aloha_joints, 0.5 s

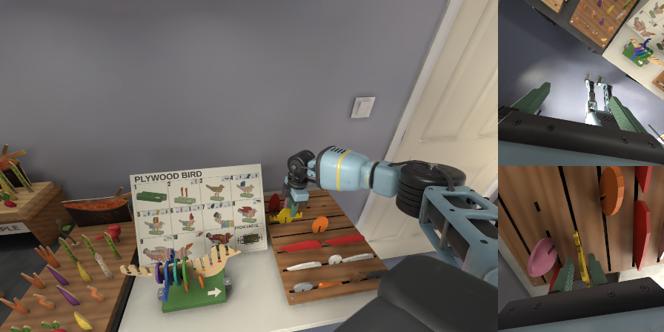R joints 93 55 -91 71 -91 74 -55, 544 -441 63, 2 5 -100, -94 33 -1, 28. L joints 7 132 38 111 137 -94 41, 344 304 461, 0 0 -100, 0 -100 0, 110. Torso joints 477. Base. Head -28 32. Camera 143 -43 600, 74 -40 -53, -48 -88 0
[0.122, 2.300, 0.668, 1.935, 2.387, -1.635, 0.713, 1.00, 1.623, 0.957, -1.582, 1.238, -1.596, 1.296, -0.951, 0.25, 0.477, 0.000, 0.000, 0.000, -0.497, 0.561]

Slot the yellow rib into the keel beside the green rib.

[0.122, 2.300, 0.668, 1.935, 2.386, -1.635, 0.713, 1.00, 1.622, 0.951, -1.580, 1.226, -1.588, 1.303, -0.960, 0.00, 0.477, 0.000, 0.000, 0.000, -0.496, 0.561]
